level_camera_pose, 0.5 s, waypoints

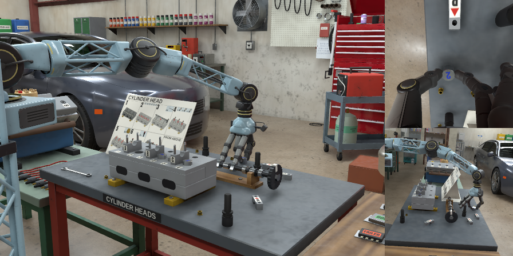R 219 492 1688, 0 100 1, -61 1 -79, 24, tips 0 -26 175, 30 117 163, 0 21 177, -30 119 161. Camera 524, 0 21 98, 100 0 0
R555623672500600501439501421024t500500500i500500500m500500500r500500500

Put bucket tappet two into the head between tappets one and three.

R554616672500600500439500421009t500522492i500485510m500466484r500485510
